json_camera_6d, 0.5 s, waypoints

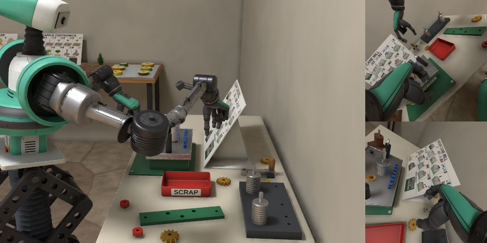R 105 24 1450, -1 94 34, 46 -30 84, 66, tips 15 6 124, 24 87 126, 6 87 126, -10 40 66, -21 39 59. L -203 20 1538, -1 95 33, -97 -9 24, 33, tips 15 -23 125, 23 -71 125, 6 -71 125, -10 -40 66, -21 -39 60. Base. Camera 692, 0 -95 -33
{"right": {"position": [0.105, 0.024, 1.450], "rotation": [-0.889, -0.162, 0.429, 0.458, -0.300, 0.837], "gripper": 0.066, "thumb": [0.015, 0.006, 0.124], "index": [0.024, 0.087, 0.126], "middle": [0.006, 0.087, 0.126], "ring": [-0.010, 0.040, 0.066], "little": [-0.021, 0.039, 0.059]}, "left": {"position": [-0.203, 0.020, 1.538], "rotation": [-0.254, 0.314, -0.915, -0.967, -0.088, 0.238], "gripper": 0.033, "thumb": [0.015, -0.023, 0.125], "index": [0.023, -0.071, 0.125], "middle": [0.006, -0.071, 0.125], "ring": [-0.010, -0.040, 0.066], "little": [-0.021, -0.039, 0.060]}, "base": [0.000, 0.000, 0.000]}

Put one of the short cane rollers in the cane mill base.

{"right": {"position": [0.234, 0.123, 1.319], "rotation": [-0.664, -0.251, 0.705, 0.748, -0.218, 0.627], "gripper": 0.066, "thumb": [0.015, 0.006, 0.124], "index": [0.024, 0.087, 0.125], "middle": [0.006, 0.088, 0.126], "ring": [-0.010, 0.040, 0.066], "little": [-0.021, 0.039, 0.060]}, "left": {"position": [-0.203, 0.020, 1.539], "rotation": [-0.254, 0.314, -0.915, -0.967, -0.088, 0.238], "gripper": 0.033, "thumb": [0.015, -0.023, 0.125], "index": [0.023, -0.071, 0.125], "middle": [0.006, -0.071, 0.125], "ring": [-0.010, -0.041, 0.066], "little": [-0.021, -0.040, 0.059]}, "base": [0.000, 0.000, 0.000]}
